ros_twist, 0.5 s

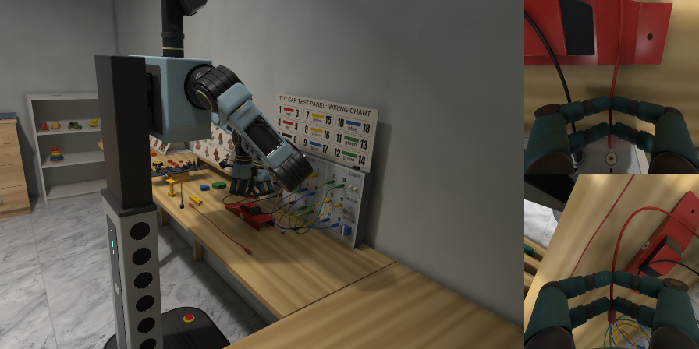R 259 -81 127, 0 0 -100, 82 57 0, 0, tips 19 -6 110, 19 8 110, -19 9 109, -19 -9 109. L 437 53 46, 0 0 -100, 1 100 0, 0, tips 19 5 110, 19 -8 110, -19 -9 109, -19 9 109. Base. Camera -374 -1023 593, 57 76 -31, 80 -59 5

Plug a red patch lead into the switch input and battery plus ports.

right_twist: {linear: {x: 0.000, y: 0.000, z: 0.000}, angular: {x: 0.00, y: 0.00, z: 0.00}}
right_gripper: {position: 0.000}
right_thumb: {thumb_x: 0.000, thumb_y: 0.000, thumb_z: 0.000}
right_index: {index_x: 0.000, index_y: 0.000, index_z: 0.000}
right_middle: {middle_x: 0.000, middle_y: 0.000, middle_z: 0.000}
right_ring: {ring_x: 0.000, ring_y: 0.000, ring_z: 0.000}
left_twist: {linear: {x: 0.031, y: 0.000, z: -0.001}, angular: {x: 0.00, y: -0.06, z: -0.05}}
left_gripper: {position: 0.000}
left_thumb: {thumb_x: 0.000, thumb_y: 0.000, thumb_z: 0.000}
left_index: {index_x: 0.000, index_y: 0.000, index_z: 0.000}
left_middle: {middle_x: 0.000, middle_y: 0.000, middle_z: 0.000}
left_ring: {ring_x: 0.000, ring_y: 0.000, ring_z: 0.000}
cmd_vel: {linear: {x: 0.000, y: 0.000}, angular: {z: 0.000}}
